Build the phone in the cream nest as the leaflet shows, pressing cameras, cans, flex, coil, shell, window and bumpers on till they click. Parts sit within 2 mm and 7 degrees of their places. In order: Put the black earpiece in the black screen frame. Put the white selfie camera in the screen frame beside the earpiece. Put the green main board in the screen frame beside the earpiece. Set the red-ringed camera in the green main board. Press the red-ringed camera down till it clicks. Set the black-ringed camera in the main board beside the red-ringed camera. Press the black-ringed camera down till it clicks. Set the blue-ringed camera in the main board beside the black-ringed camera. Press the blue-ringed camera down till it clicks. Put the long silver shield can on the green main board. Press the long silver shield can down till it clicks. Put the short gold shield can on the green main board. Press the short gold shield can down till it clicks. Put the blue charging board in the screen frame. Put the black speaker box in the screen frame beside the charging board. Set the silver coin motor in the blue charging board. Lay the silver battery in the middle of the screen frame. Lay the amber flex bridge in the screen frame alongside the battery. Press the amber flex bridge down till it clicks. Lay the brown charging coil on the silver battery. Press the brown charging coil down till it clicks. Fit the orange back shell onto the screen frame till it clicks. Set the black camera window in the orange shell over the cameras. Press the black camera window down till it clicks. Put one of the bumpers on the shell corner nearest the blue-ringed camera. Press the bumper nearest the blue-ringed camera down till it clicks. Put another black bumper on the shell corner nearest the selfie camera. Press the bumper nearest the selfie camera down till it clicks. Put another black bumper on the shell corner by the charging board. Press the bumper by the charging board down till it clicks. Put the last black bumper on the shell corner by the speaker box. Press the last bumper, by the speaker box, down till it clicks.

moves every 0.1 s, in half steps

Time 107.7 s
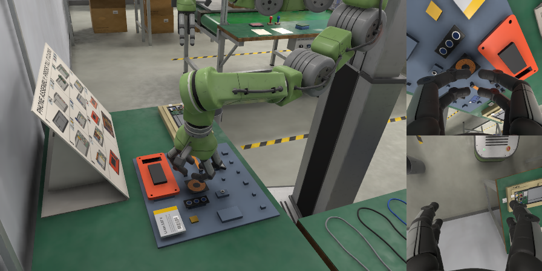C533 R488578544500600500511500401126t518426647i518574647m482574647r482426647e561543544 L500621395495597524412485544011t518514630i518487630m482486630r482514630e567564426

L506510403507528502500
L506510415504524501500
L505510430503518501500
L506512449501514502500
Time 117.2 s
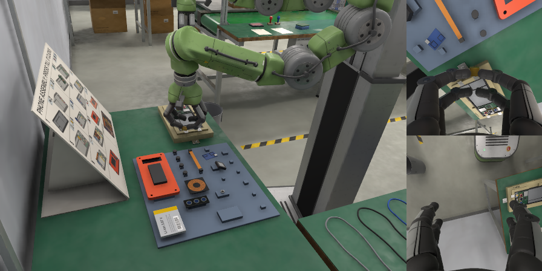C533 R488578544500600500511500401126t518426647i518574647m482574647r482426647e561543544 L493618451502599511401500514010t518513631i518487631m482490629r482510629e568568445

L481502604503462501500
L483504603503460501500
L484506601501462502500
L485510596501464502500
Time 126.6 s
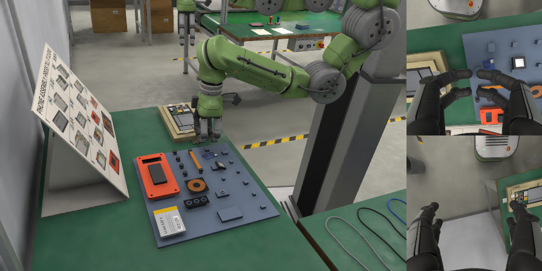C533 R488578544500600500511500401126t518426647i518574647m482574647r482426647e560543544 L508622437495600499521500402005t518511630i518489630m482489630r482511630e586578445

L518514460499462503500
L520516461498462501500
L519520464498464501500
L514522474498474501500
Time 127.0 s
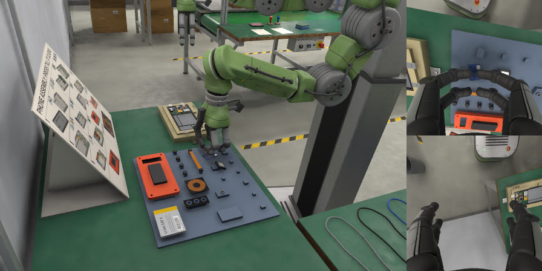C533 R488578544500600500511500401126t518426647i518574647m482574647r482426647e560543544 L512626428494600497549500413005t518511630i518489630m482489630r482511630e589579445

L509520484500484500500
L506512492500492500500
L503504497
hold
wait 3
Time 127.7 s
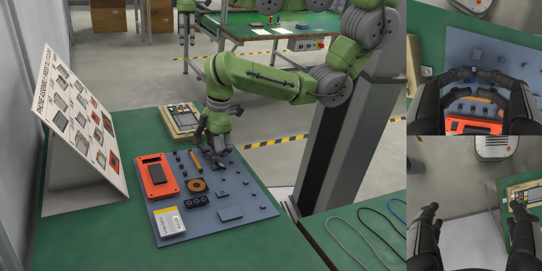C533 R488578544500600500511500401126t518426647i518574647m482574647r482426647e560543544 L512628427494600497553500415005t518511630i518489630m482489630r482511630e590580445

L501500502
hold
hold
hold
L502504499
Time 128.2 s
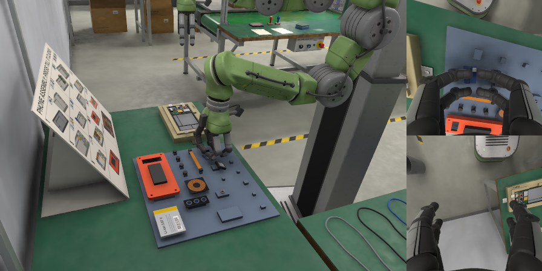C533 R488578544500600500511500401126t518426647i518574647m482574647r482426647e560543544 L512629427494600497553500415005t518511630i518489630m482489630r482511630e590580445

L502508499
L503510501
L501508502
L500506500
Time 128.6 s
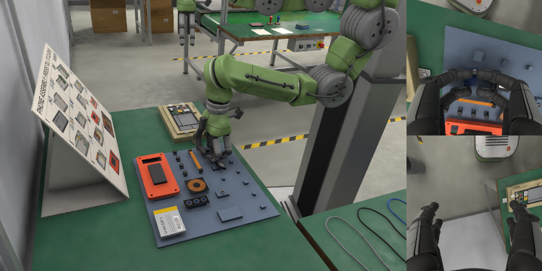C533 R488578544500600500511500401126t518426647i518574647m482574647r482426647e560543544 L512631427494600497553500415005t518511630i518489630m482489630r482511630e590580445

L502502499
hold
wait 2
Lt500496500i500504500m500504500r500496500
hold
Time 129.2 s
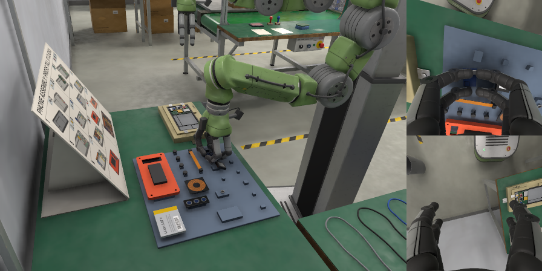C533 R488578544500600500511500401126t518426647i518574647m482574647r482426647e560543544 L512631427494600497553500415003t518509631i518490631m482490630r482510630e591580445

Lt500496500i500505500m500505500r500495500
Lt500501500i500500499m500505501r500495501
Lt500499498i500503497m500501499r500499499
Lt500498498i500504497m500501498r500499498
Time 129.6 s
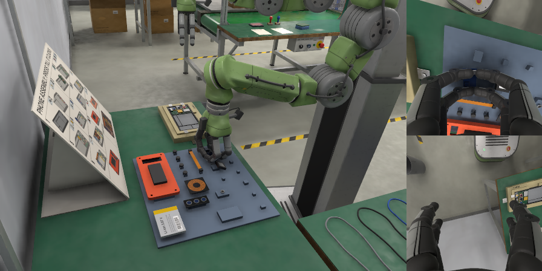C533 R488578544500600500511500401126t518426647i518574647m482574647r482426647e560543544 L512631427494600497553500415003t518509631i518491630m482493631r482507631e590580445

Lt500496498i500505498m500502497r500498497
hold
Lm500502499r500498499
Li500505498
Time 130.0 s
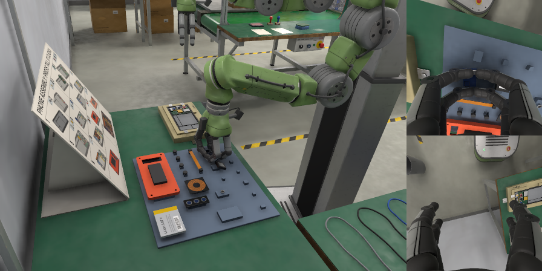C533 R488578544500600500511500401126t518426647i518574647m482574647r482426647e560543544 L512631427494600497553500415002t518509631i518491631m482493629r482507629e591580445

hold
L501494502
L499482504
L493470515499502503500
